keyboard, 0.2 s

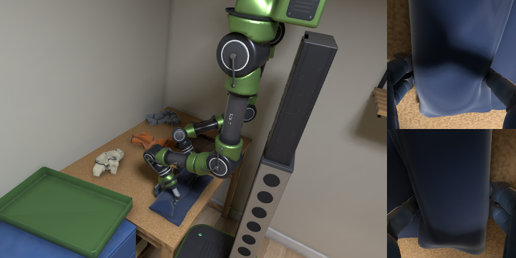R 90 919 1022, 5 100 -3, -87 6 49, 59, tips 0 -39 146, 12 37 147, -12 37 147. L -6 918 847, 6 100 -3, 87 -6 -49, 59, tips 0 39 145, 12 -36 147, -12 -37 146. Base. Camera 939, 7 52 85, 99 -13 0

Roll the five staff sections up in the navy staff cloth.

R> a1 w1 L> a2 w2 j1 z2 thumb 0 1 0
